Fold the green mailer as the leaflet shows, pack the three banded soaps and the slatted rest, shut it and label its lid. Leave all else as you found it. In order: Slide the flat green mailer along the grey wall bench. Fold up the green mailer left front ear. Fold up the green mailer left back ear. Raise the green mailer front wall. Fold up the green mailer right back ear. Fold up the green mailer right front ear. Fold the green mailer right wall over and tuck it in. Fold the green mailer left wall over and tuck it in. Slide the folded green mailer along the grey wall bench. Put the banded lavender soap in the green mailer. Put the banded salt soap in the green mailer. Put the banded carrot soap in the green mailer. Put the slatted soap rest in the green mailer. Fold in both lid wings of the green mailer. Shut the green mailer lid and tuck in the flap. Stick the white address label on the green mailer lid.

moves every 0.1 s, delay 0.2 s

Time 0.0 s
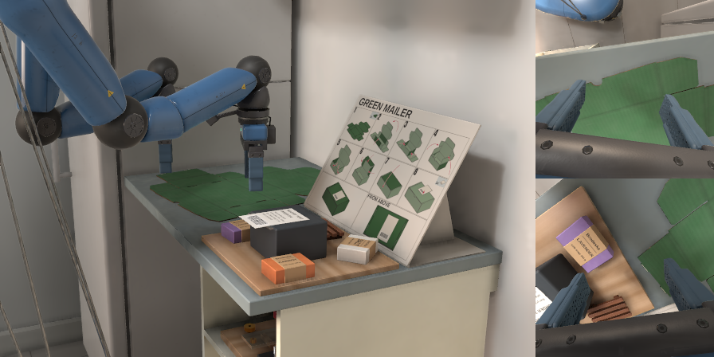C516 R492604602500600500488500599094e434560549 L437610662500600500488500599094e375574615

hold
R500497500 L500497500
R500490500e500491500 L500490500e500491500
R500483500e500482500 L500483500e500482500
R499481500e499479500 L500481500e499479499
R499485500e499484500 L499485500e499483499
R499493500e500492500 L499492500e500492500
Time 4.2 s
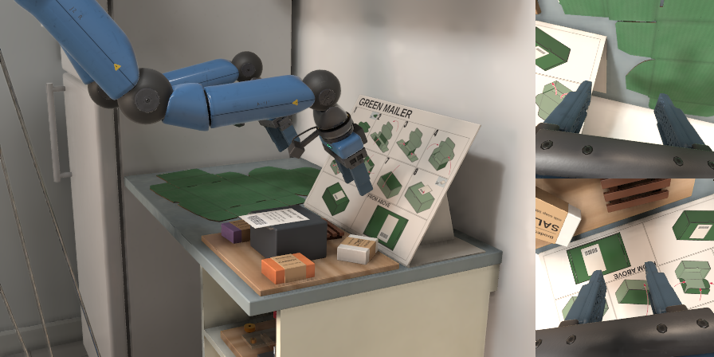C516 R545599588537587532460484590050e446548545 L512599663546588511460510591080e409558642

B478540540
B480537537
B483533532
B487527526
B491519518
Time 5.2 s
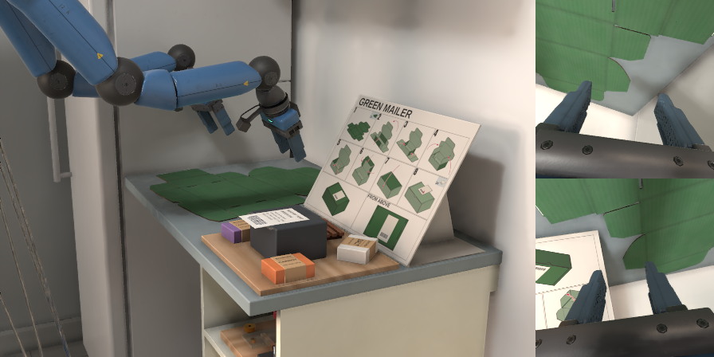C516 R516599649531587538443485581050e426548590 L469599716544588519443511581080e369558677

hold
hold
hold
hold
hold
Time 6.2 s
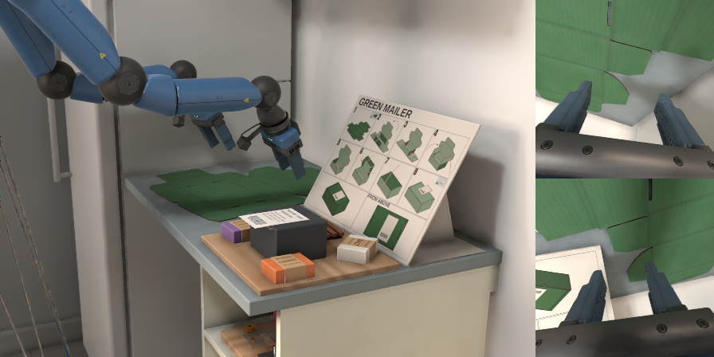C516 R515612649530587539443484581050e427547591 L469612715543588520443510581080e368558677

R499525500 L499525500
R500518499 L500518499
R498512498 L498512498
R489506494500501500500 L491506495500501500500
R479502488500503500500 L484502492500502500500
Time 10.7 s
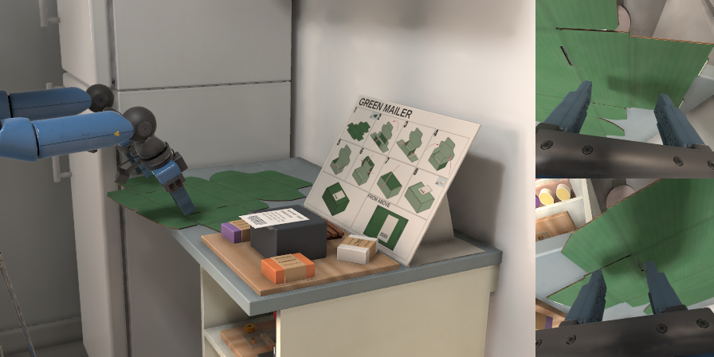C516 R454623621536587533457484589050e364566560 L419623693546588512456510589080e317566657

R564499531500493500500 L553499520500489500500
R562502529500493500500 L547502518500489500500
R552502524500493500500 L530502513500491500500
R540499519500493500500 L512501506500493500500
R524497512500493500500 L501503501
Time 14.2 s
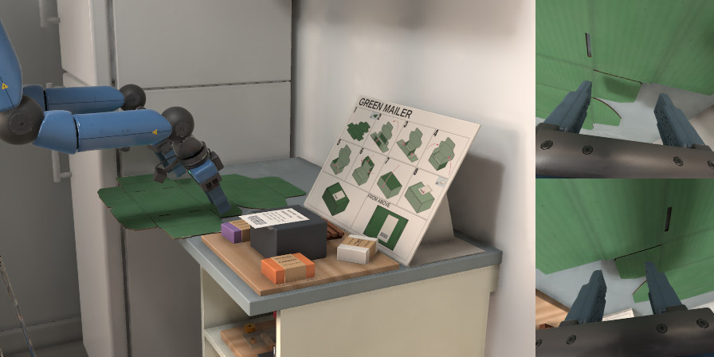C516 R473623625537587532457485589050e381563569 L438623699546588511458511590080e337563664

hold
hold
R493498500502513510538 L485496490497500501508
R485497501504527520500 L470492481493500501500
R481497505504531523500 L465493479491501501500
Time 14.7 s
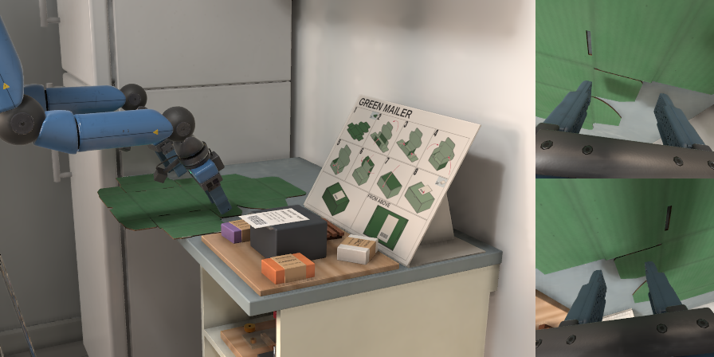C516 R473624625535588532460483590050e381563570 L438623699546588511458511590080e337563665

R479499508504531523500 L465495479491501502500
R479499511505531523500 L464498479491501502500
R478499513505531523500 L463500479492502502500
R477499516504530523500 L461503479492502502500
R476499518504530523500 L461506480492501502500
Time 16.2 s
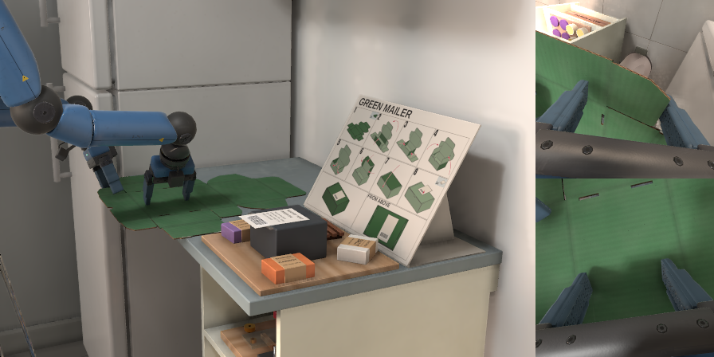C516 R437628652477585548591500542087e388560578 L400631674539590482460534585088e305566652

L502489497
L503488496
L504487494
L505487492501500501500
L506489489506500503500
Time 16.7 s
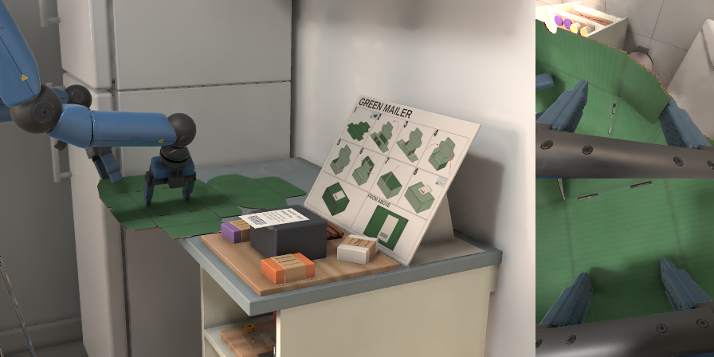C516 R437628652477584549591500542087e388559578 L401623672539590483460534585089e305566652

L508491488510500505460
L509491486506500504460
L510492486501500501460
L511496485498500499500
L513501483497500498500
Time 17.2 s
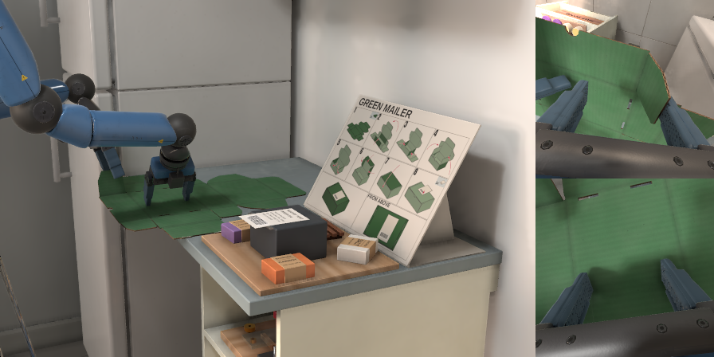C516 R437628652477584549591500542087e388559578 L404617666534594492458522588088e306566654

L514509481497500498460
L514516481497500499473
L511520486
L507519491
L504513495
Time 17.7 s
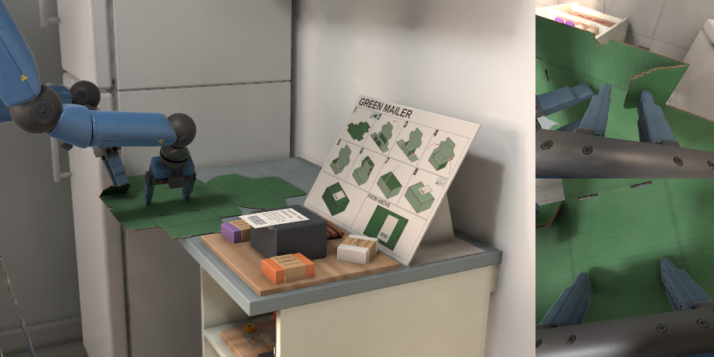C516 R437628652477584549591500542087e388559578 L410622656536593489458527587036e309566655

L502503499
L502483503501500500500
L503465508502500501540
L509463518503500502540
L515470529504500503540
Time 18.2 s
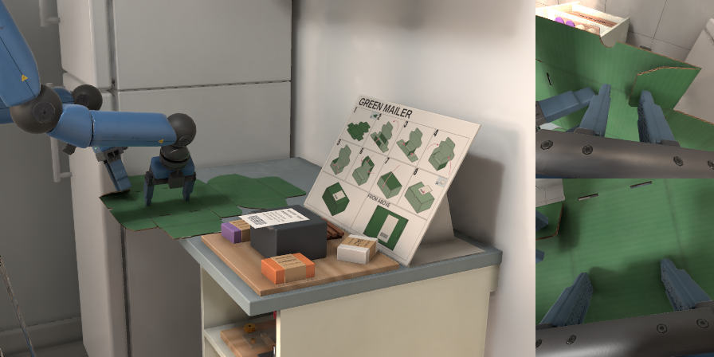C516 R437628652477584549591500542087e388559578 L411620655536593490459526587036e311566655

L518484541502501504540
L520499549500501504532
L524506549498501503500
L527509546497501503500
L531512542496501503500
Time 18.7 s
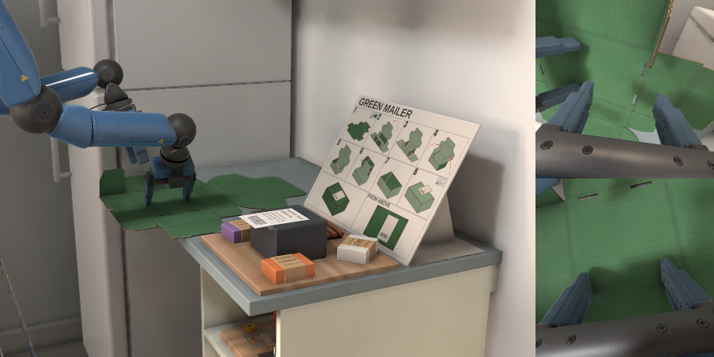C516 R437628652477584549591500542087e388559578 L420610675531595492458521588076e324566658

L533515538495501502500
L534518533495501502500
L534519528495500502500
L526515520496500501500
L512507509
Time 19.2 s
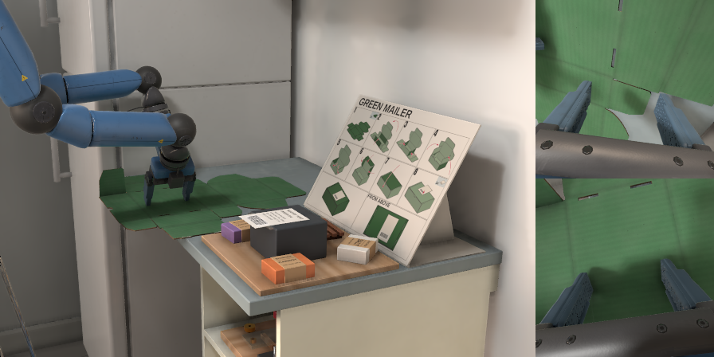C516 R437628652477584549591500542087e388559578 L437618696526595482459527587080e347558671

hold
hold
hold
hold
hold
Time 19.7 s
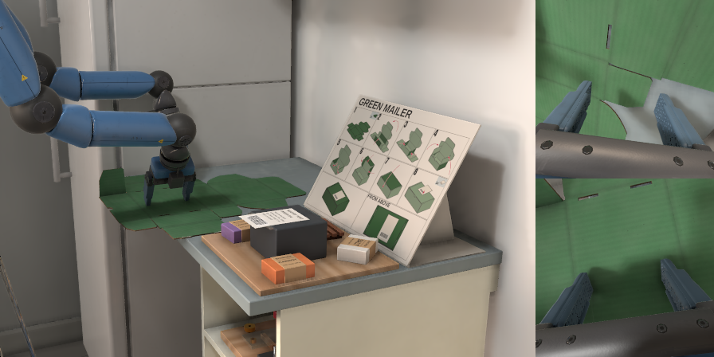C516 R437628652477584549591500542087e388559578 L441621699525595480459529586080e356553677

L503502501
hold
hold
hold
R499508499500501497500 L504506501
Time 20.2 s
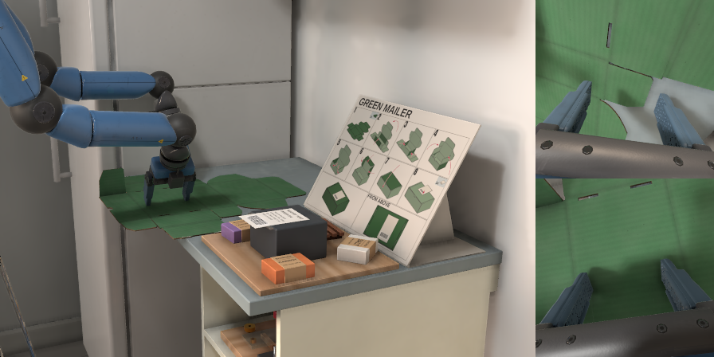C516 R437628652477584549591500542087e388559578 L442621699525595480459529586080e357552677

R499507499501503495500 L507512502
R498507499502504494500 L509512502
R498507499503504493500 L508511500
R497507500 L507506495
L506502491
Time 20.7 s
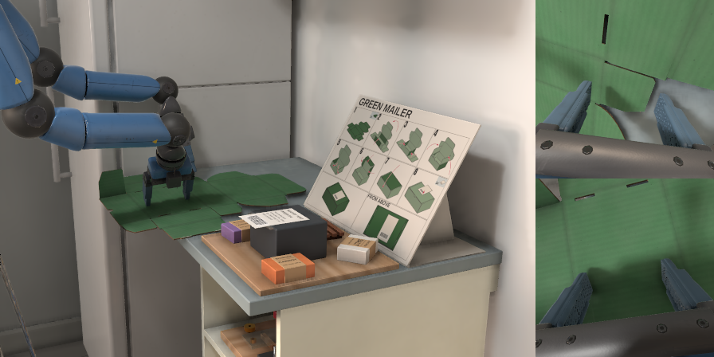C516 R438628651484584552592494538088e384561576 L445625700525595480459529586080e360550678

R498510501498499501500 L506497491
R498511501497497504500 L505493492
R498511501497495505500 L506490490500500500500
R498511501498495505500 L507489487
R498510500499498503500 L508489485502500501500
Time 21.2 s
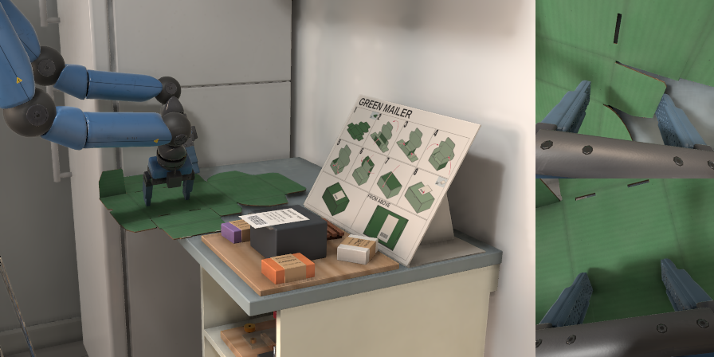C516 R438628652480585549591497541088e385561577 L447624697525595481459528587083e362549677

L509491482504500502464
L511495480
L512499479498500500460
L513500481497500499460
L513501482496500498473
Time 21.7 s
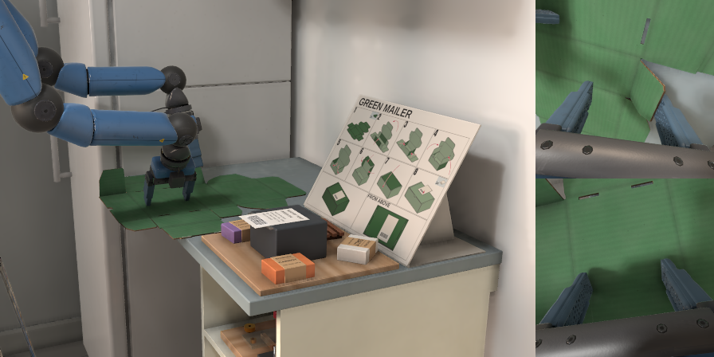C516 R438628652477584548590500543088e389559579 L451618689522597487458521588070e363550672

L514508481496500498500
L515515481497500498500
L511520485498500499500
L508520489
L504515494
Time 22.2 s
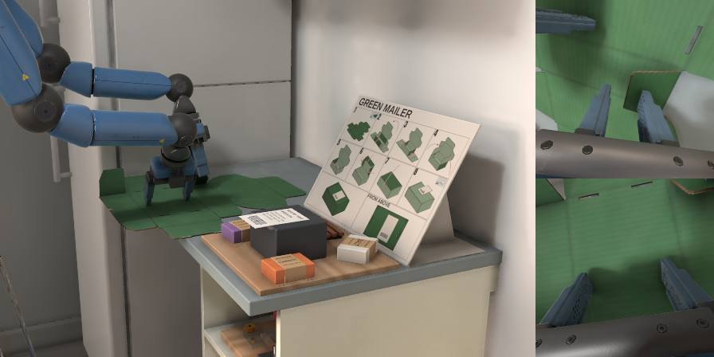C516 R438628652477584549590500543088e389559579 L457622678525595482458527587036e368547670

L502504500500500500500
L500488507502500502500
L499476515506500503500
L496478526510500505500
L493488533512500506500
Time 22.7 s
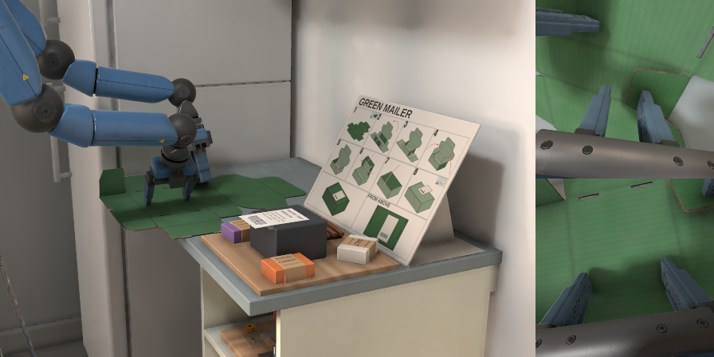C516 R438628652477584549590500543088e389559579 L458622678523596485458524588036e370545669

L493498534512500506500
L494505530512500506500
L498505517507500504500
L501502505
L501501501
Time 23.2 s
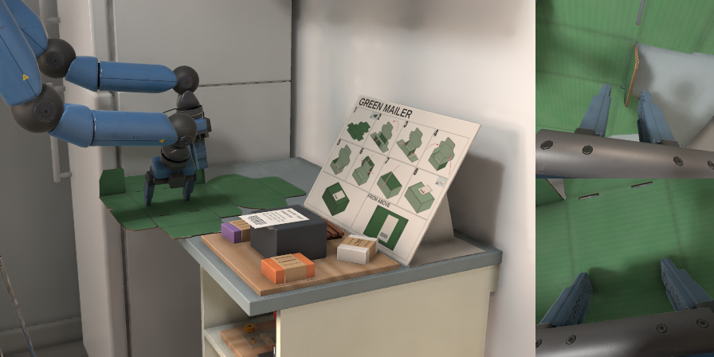C516 R438628652477584549590500543088e389559579 L454618694513599505457501590036e371544671

hold
hold
hold
L499509500502500497488
L498517499504500494482
L498516498502500495500
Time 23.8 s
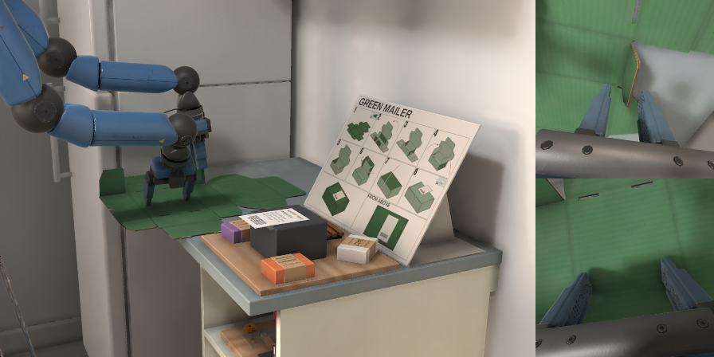C516 R438628652477584549590500543088e389559579 L454618694513599506457500590036e371544671

L501509499500500498467
L502505500500500500500
hold
L502503501
R499508499498499501504
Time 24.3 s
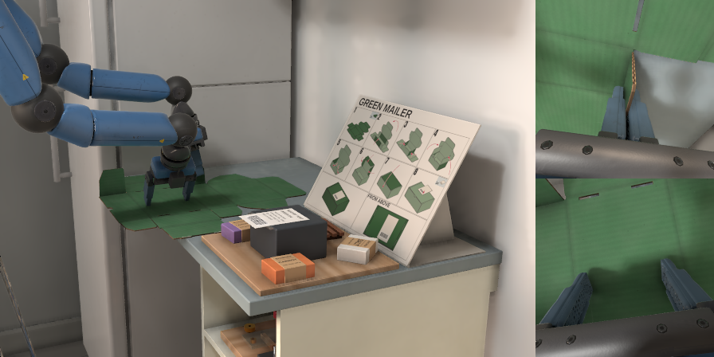C516 R438628652477584549590500543088e389559579 L453623693519598509457500590007e367547669

R500497499
R500486498498500500500
R493483492497502492500
R482488482495504484500
R476491479493505480500
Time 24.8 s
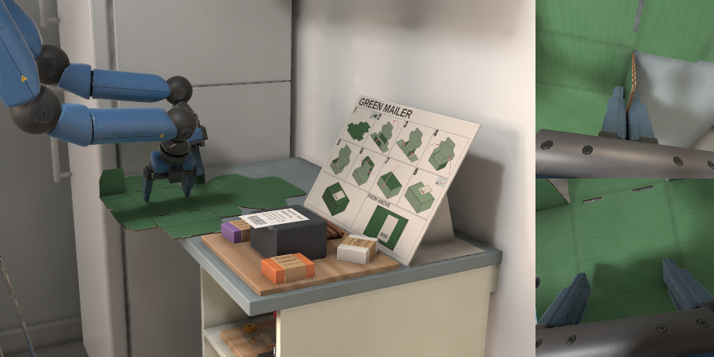C516 R437624651479586547591499542092e387560578 L453623693519598509457500590007e367548669

R474491479492506478500
R474492480493507477500
R474493482493507476500
R475498485496506478500 L501506501
R476506487501504482500 L500509500
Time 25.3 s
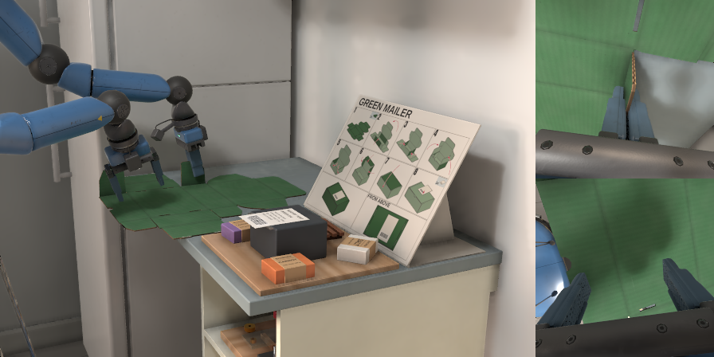C516 R423619640520592535588468534092e362566560 L453623693519598509457500590007e367547669

R483508491503502488500 L499511500
R494505497
hold
hold
hold
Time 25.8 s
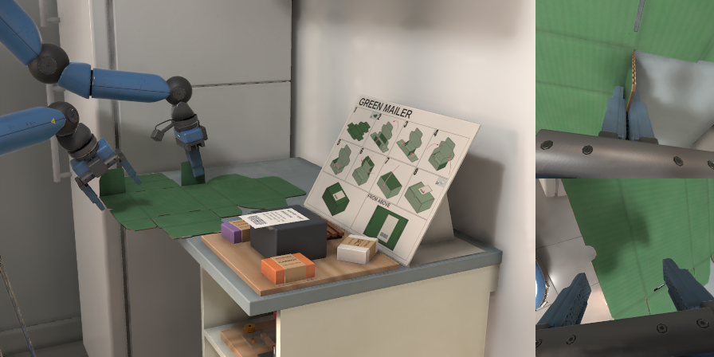C516 R413620634543584534580447529092e352565544 L453623693519598509457500590007e367547669

hold
R502501501
R503502502
R503502502
hold
hold
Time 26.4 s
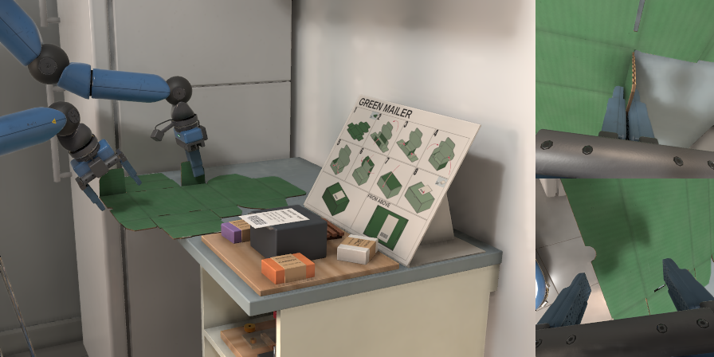C516 R414620635543584534580448529092e352565544 L453623693519598509457500590007e367547669

R504517501
R507531502
R513522506
R518505508
R515485507
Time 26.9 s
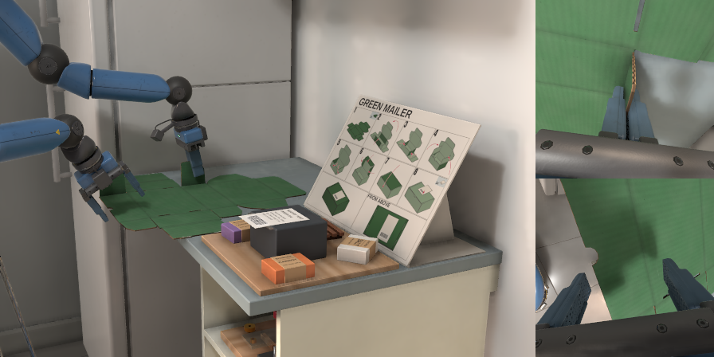C516 R416628635543584534580448529092e353565546 L453623693519598509457500590007e367547669

R511471505500500502500
R517467510500499506500
R526473514500499511500
R534485519501498517500
R536499521501497523500
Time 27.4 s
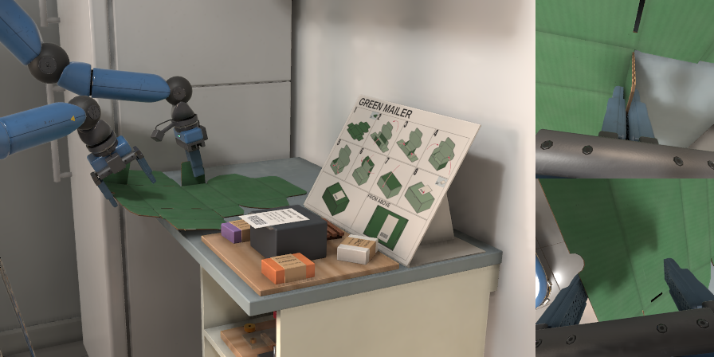C516 R422618637535588533583455532094e355566552 L453623693519598510456500590007e368547669

R531512518500496523500
R519522509498495521500
R510526500498495517500
R506535495497496512500 L499510499
R506542493496497506500 L500506499
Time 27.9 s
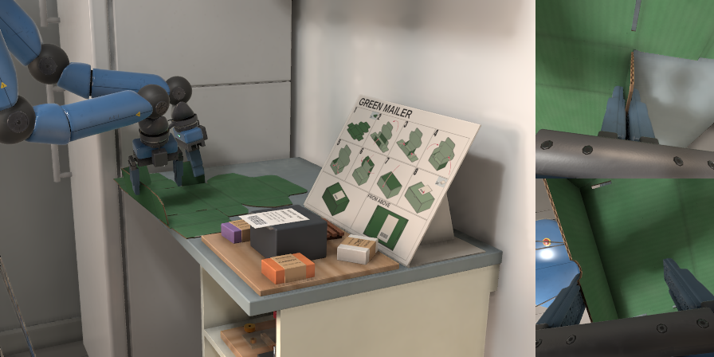C516 R434619645492594533591494541094e376563573 L453623693520598510455500589007e367547669

R506503501500500500500 L505504500500500501500
R508501501502500497500
hold
R502503500501499496500 L501503499
hold
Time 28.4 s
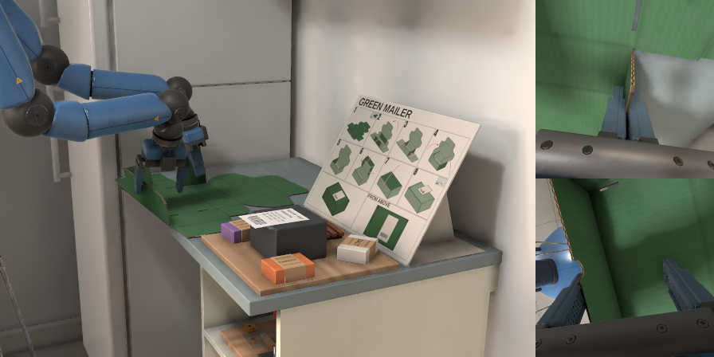C516 R434620645477592531591508541093e384561578 L454623693520597510454500589007e367548669

hold
hold
hold
hold
hold
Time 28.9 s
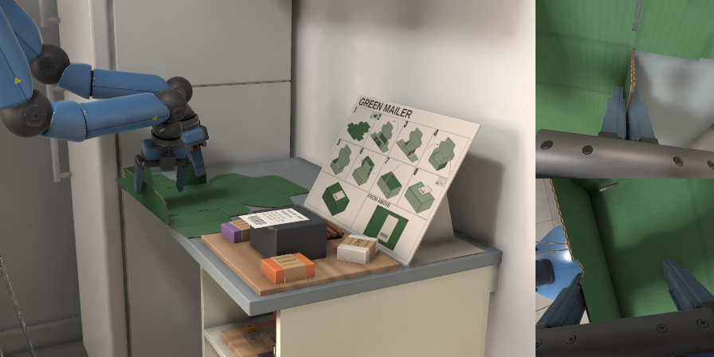C516 R434620645480593532591505541093e383561577 L454624693521597511454500589007e367547669

R508509496500497497500
R513515493500495495500
R514521490499493493500
R512527487499492492500
R511532486
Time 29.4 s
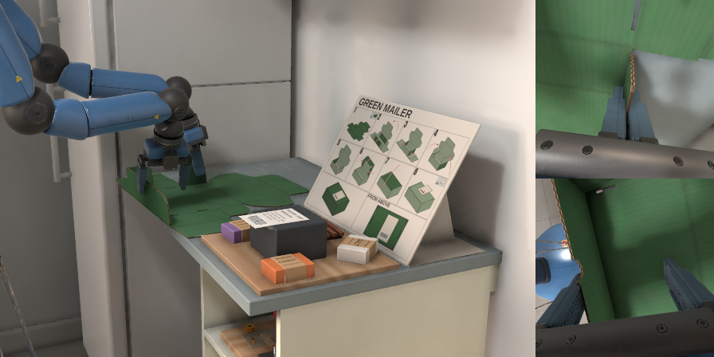C516 R436620646481593532590503544094e385560578 L454623694522597510454502589007e367547669

R507528493
R505511500501497497500
R501506501
R501506502499498499500
R501507502
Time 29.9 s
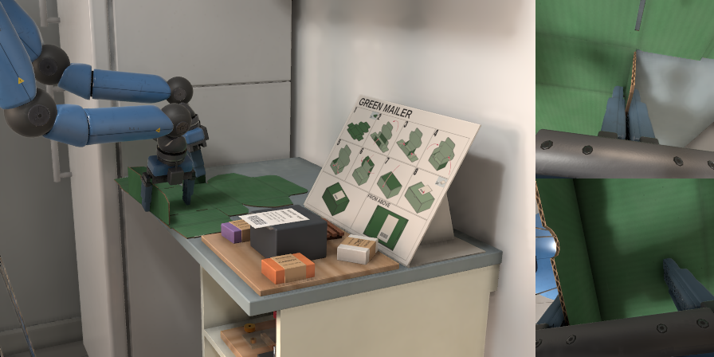C516 R439629642484594530587499549093e385561577 L454623693520597512454499589007e367548668

hold
hold
R501508503500499502500
R501509503500498502500
R500511503499498503500
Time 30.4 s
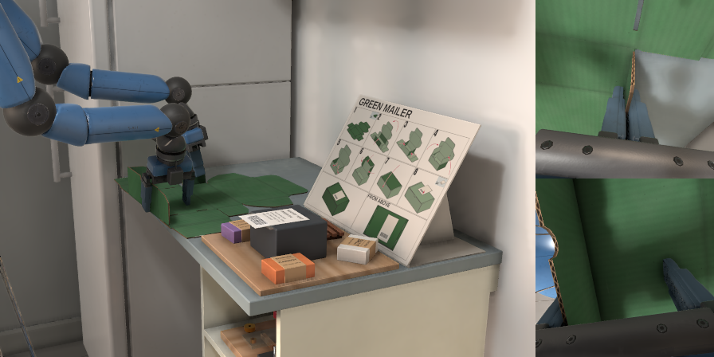C516 R439629642485595529587499549092e385560578 L454624693521597512454499589007e367548669

R500512503
R497512503499499503500 L501503499498503501500
R493512503499500503500 L500503498498504501500
R490512503499502504500 L499503497499505501500
R487512503499503504500 L498503496499506501500
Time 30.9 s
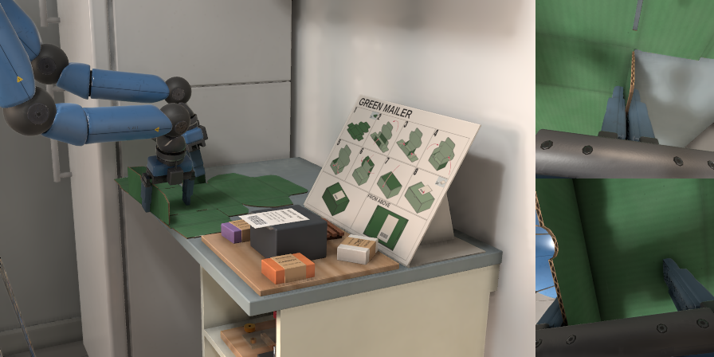C516 R439629642486595529587498549093e385560578 L454624693521597511455500589007e367548669

R484512502499502504500 L497503496498506501500
R482512501499501506500 L496503496498506501500
R481511501498500507500 L496503496
L496503496
hold
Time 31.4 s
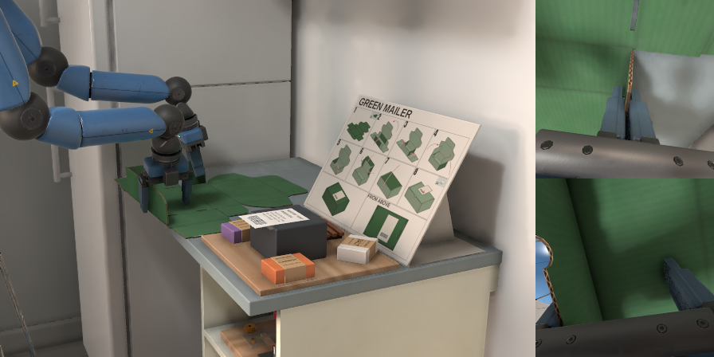C516 R438629643490595531590495543094e382562575 L454624693521597510460499591008e365549668

hold
R483511498 L495503496
R481511497 L494503495
R479511495
R478511494 L493503495
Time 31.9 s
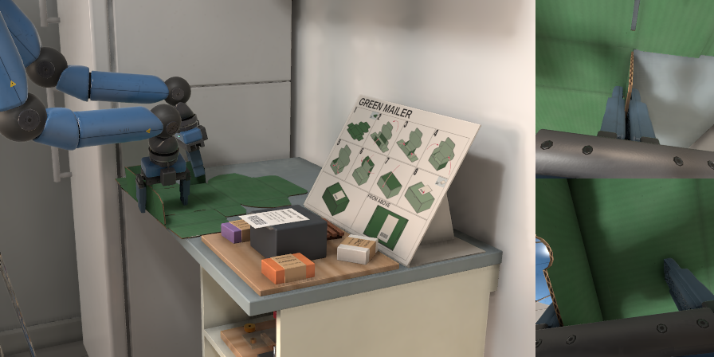C516 R437629643491595531590495542094e380562575 L454623693522597510460500592008e365549668

R479511493 L493503495
R479511493 L493503495
hold
hold
hold
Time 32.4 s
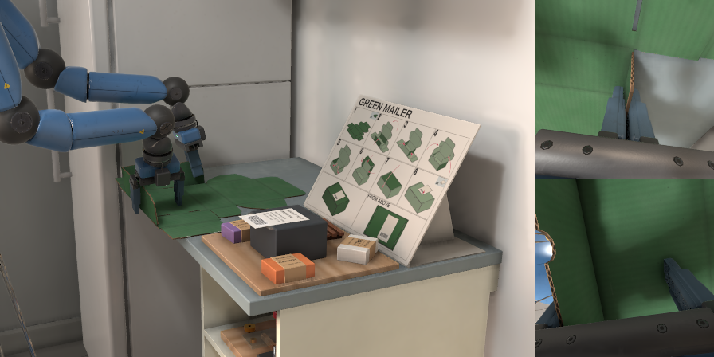C516 R433629642490594531590495543094e377563573 L453623692522597509460500592007e364550668

R488511496497498507494 L496503497
R491511497 L497503498
R494511498 L498503499
R496511499
R498511500497498507500 L498503499
R499512500
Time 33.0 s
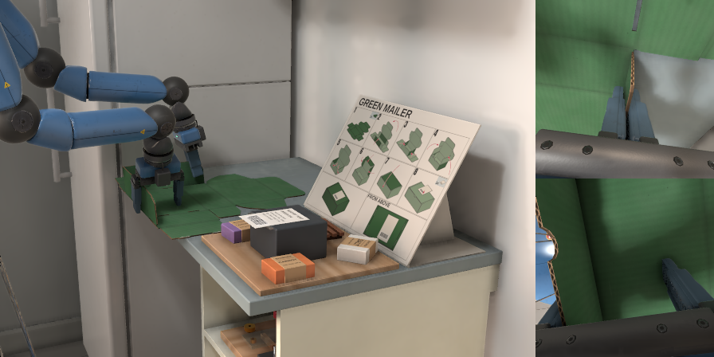C516 R434629642490594531590495544089e378563573 L453623692522597509460500592007e364550668

R499512500
R499512500
hold
hold
L498502500502500496505
L496499501504498489500
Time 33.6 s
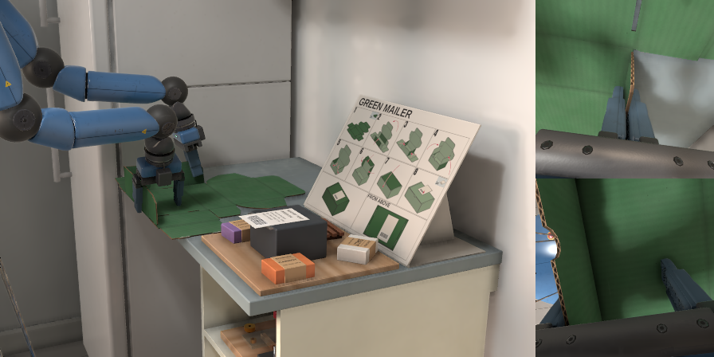C516 R434629642489594531590496544087e379563574 L452623692523597510460500592007e364550668

L493498499505498487500
L489497497506500488500
L484498494504500493500
L480500491501500499505
L479504491500499502500
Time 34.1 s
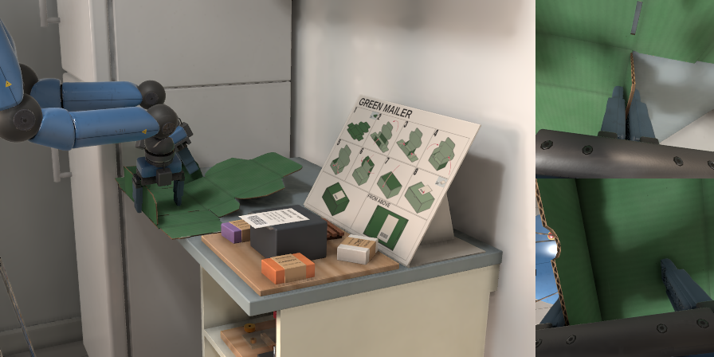C516 R434629642489594531590496544087e380563574 L449620691543588519458501591008e349559664

L479506492500496502500
L479510491499493503500
L480513490499489503500
L483516489499485502505
L485519488499483502500
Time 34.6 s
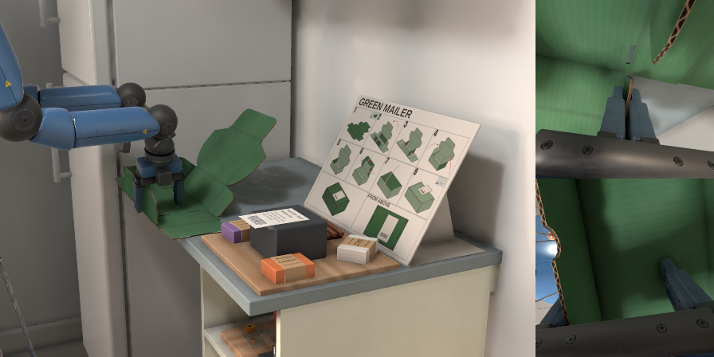C516 R434629642489594531590496544087e380563574 L439620686544587523452501588009e337563660

L488522489499486501505
L490523490499489500500
L496519495499493499505
L499514499500497499500
L500515500
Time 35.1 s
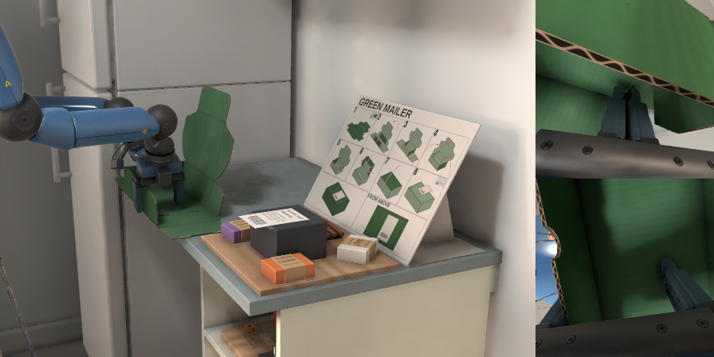C516 R434629642489594531590496544088e380562575 L433626680539585535433500574008e332564657

L500517501500500500500
L500517501
L500517502
R500512501
L500516503499498499505
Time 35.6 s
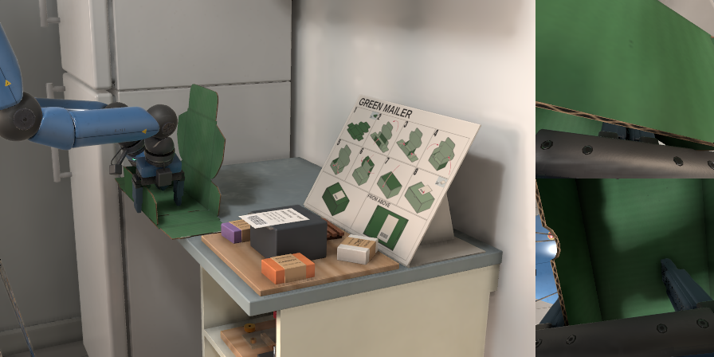C516 R434629642489594531589496544088e380562575 L432628679540584536433500575007e331564656

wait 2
L500509502499500499500
L501501503499502500500
L505495508497505502500
L512489513495508503500
L517486516497512503500
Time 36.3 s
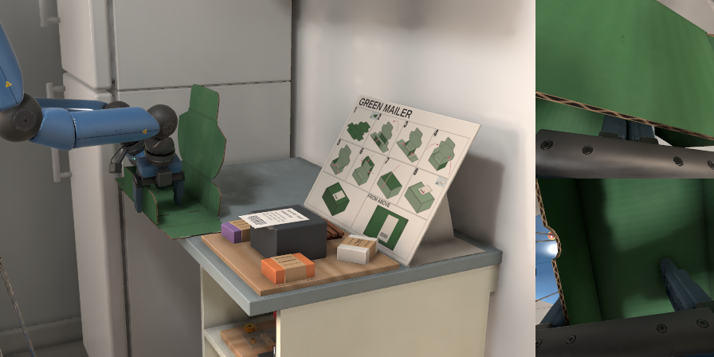C516 R434629642489594531589496544087e380563574 L432628680539586534435500576007e331565656

L522486519499516500505
L526489518500515499500
L528489516501511497510
L519491512
R501501501500500500500 L497503499500499501500
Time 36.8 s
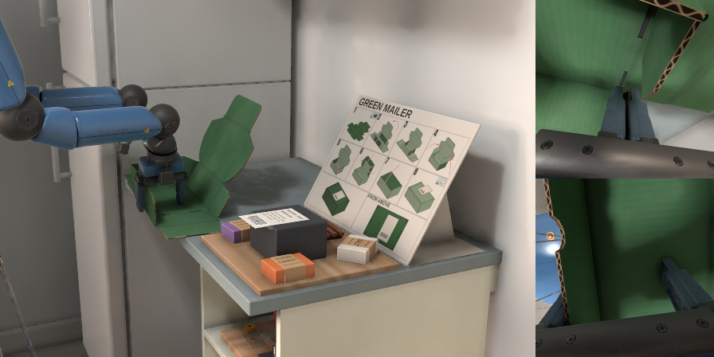C516 R435629643489594531590496544089e380562575 L440622686540590518457501590008e337563660

hold
L498502498
hold
hold
R500501501499500503500 L501500501501505498509
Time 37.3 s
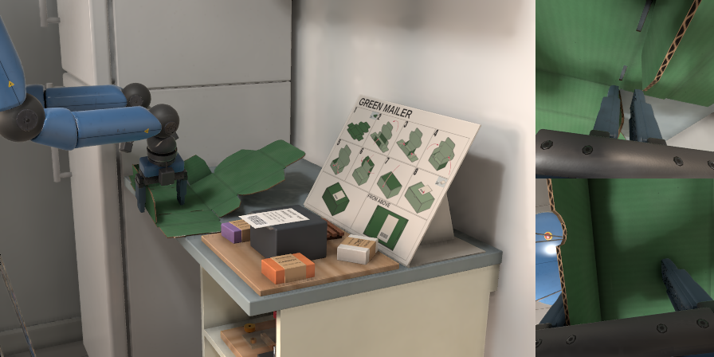C516 R436629643490594531590495544088e380563575 L441622687540590518457501590018e339563661

R499501500499500504500 L504500502502509497500
R499503500498500504500 L515499505501507498500
R498504500498499505500 L527497510
R498504500498499506500 L531497512
R498505500498499506500 L530497510500500501473
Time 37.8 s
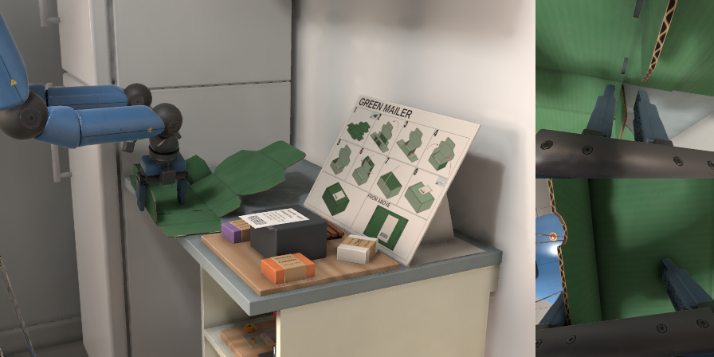C516 R435629643487594530590499544089e382562576 L445621689545588516466500594027e340562661

L518498505
L506499501
hold
L501501500
hold
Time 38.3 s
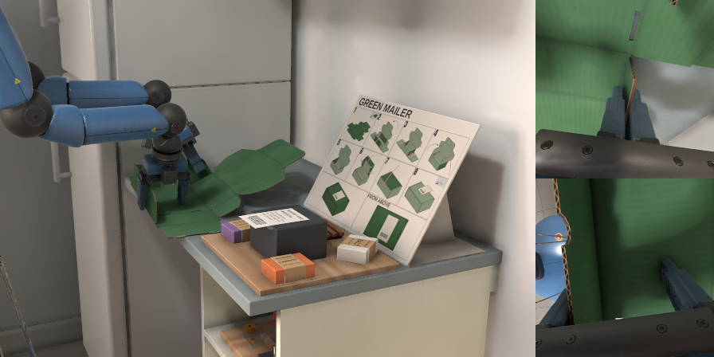C516 R436629643484594530590502544088e383561577 L455620692544588516466500594007e352557665

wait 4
R497507500 L501501501500500500504
R497509500
R497510500
R496512500 L500501501
R496512500498500504500 L493500498
L485500495500499501500
